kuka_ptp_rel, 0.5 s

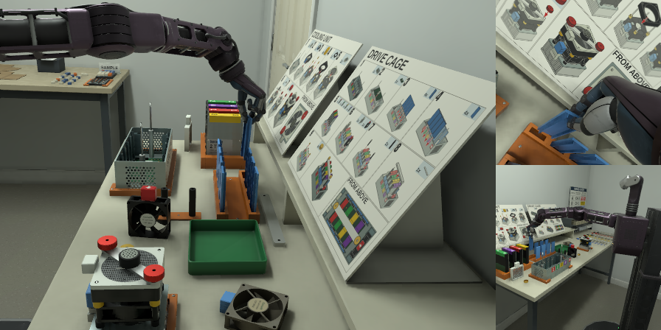R joints 97 11 -115 38 84 -58 55, 718 -136 178, -3 1 -100, 94 -35 -3, 0, tips 12 32 105, 20 43 106, 6 46 105, -8 34 52, -18 33 47. Torso joints 650. Base. Camera 244 -1042 458, 43 82 -37, 89 -44 6

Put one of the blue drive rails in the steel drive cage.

PTP_REL {A1 10.01, A2 1.38, A3 -1.87, A4 21.58, A5 -2.82, A6 -6.64, A7 17.97}
GRIP(0.0)
SET_thumb({thumb_x 0.0, thumb_y -1.2, thumb_z 0.4})
SET_middle({middle_x -0.7, middle_y -1.4, middle_z 0.2})
SET_ring({ring_x 0.1, ring_y -0.1, ring_z -1.6})
SET_little({little_x 0.7, little_y 1.1, little_z -1.7})
